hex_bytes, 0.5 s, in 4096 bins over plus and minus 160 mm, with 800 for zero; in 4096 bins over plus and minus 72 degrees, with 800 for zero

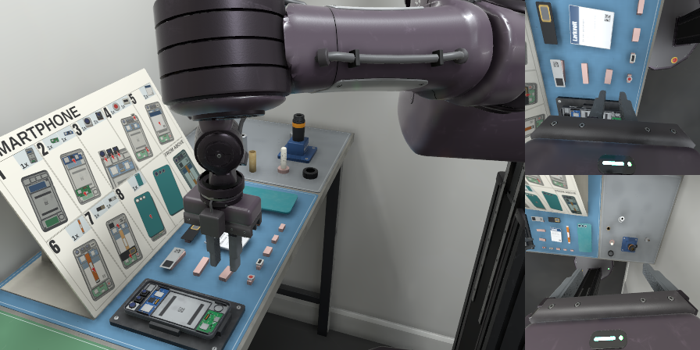R 39 169 1014, 0 100 0, 17 0 99, 110. L -64 491 605, 0 100 1, 93 0 -36, 24. Base. Camera 548, 0 48 88, 100 1 0

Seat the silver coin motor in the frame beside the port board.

7FE80680180080080000091E9878A4800800800C82800800800
